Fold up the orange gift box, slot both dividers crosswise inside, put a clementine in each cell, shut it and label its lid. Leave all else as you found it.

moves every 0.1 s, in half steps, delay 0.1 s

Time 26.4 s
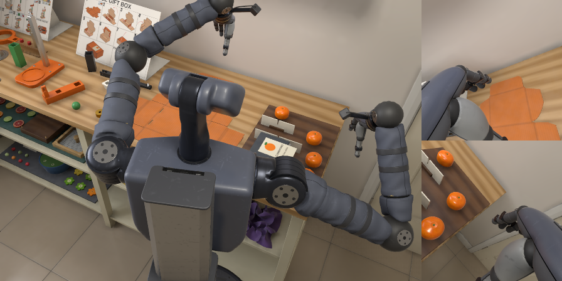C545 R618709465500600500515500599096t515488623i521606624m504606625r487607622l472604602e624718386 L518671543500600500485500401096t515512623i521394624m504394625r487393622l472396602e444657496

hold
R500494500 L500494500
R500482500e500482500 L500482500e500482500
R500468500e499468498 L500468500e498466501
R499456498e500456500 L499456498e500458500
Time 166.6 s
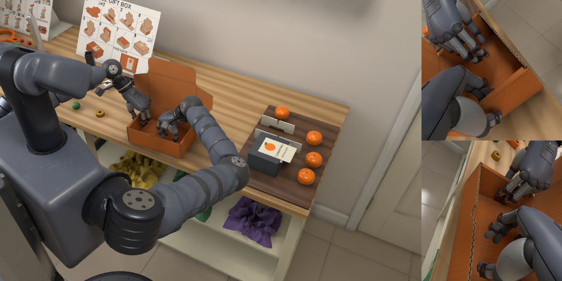C545 R468742502500600500427500568036t515521625i524572625m506572625r490540566l478539560e517691414 L438745524500600500411500546004t516463623i523443624m505444624r490457555l478458551e354706495

R525450525 L531500559500504500500t501473488i498513495
R532454522 L532500561t501475489i498512495
R540456519 L531500559502502499500t501474488i498513494
R544460515500498500500e503472507 L528500549t501475488
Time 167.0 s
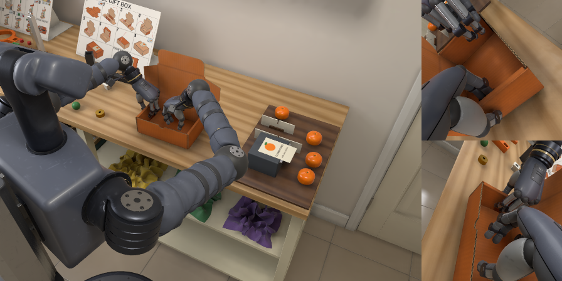C545 R473731508500600500427500568035t515522625i524572625m506572625r490540566l478539560e516685418 L445745538500600500412500548004t516462623i523443624m506444624r490457555l478458551e369704500

R547462512e506470504 L520500540t501474488
R547462512 L514500531500500500500t500481492i499509496m499508496
R542466509 L513500523
R523480504 L507500512
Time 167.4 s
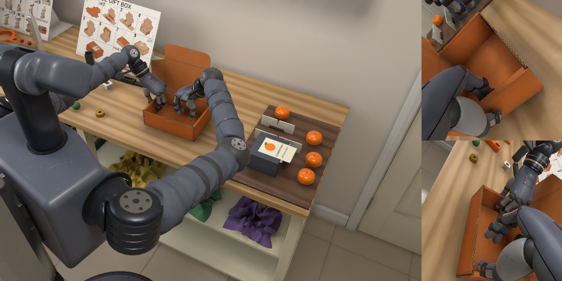C545 R483722511500600500426499567035t515522625i524572625m506572625r490540566l478539560e517679419 L450745547500600500413500549004t516463623i523443624m506444624r490457555l478458551e380700503

R506496500 L501500504
hold
hold
hold
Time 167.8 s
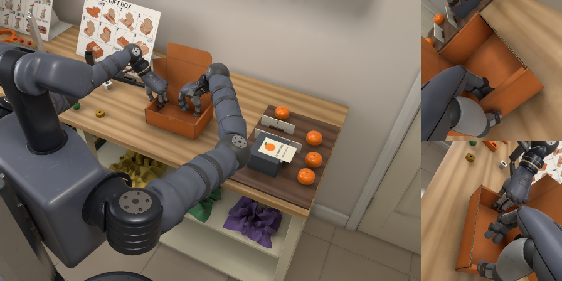C545 R486720511500600500426500567035t515522625i524572625m506572625r490540566l478539560e517678419 L451745549500600500413500549004t516463623i523443624m506444624r490457555l478458551e382699503

hold
L500498500
hold
hold
R500500500 L500498500500498500500t499483494i498509497m500507496
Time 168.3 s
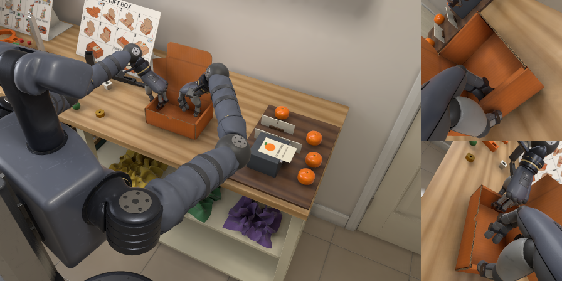C545 R486720511500600500426500567035t515522625i524572625m506572625r490540566l478539560e517678419 L451745549500600500413500549004t516462623i523443624m506444624r490457555l478458551e382699503

L500496500500496500500t499492498i499504499m500503499
L498496501500496500500t500501500i500499500m500499500
L498496501500496500500t500501500i501498500m500498500
L499496498500494500500t500502500i500497500m500497500
